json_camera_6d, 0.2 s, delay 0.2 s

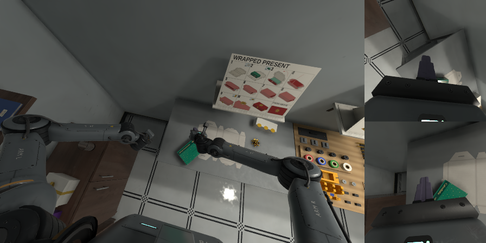R 83 56 841, -11 -31 94, 97 17 17, 0. L -211 81 811, -2 -8 100, 77 -64 -4, 0. Base. Camera 1049, 0 -38 -92
{"right": {"position": [0.083, 0.056, 0.841], "rotation": [0.212, -0.935, -0.284, 0.971, 0.168, 0.170], "gripper": 0.000}, "left": {"position": [-0.211, 0.081, 0.811], "rotation": [-0.643, -0.762, -0.072, 0.766, -0.642, -0.038], "gripper": 0.000}, "base": [0.000, 0.000, 0.000]}

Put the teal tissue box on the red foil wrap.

{"right": {"position": [0.066, 0.018, 0.832], "rotation": [-0.159, -0.872, -0.463, 0.966, -0.234, 0.109], "gripper": 0.000}, "left": {"position": [-0.205, 0.092, 0.810], "rotation": [-0.298, -0.893, 0.336, 0.955, -0.280, 0.101], "gripper": 0.000}, "base": [0.000, 0.000, 0.000]}
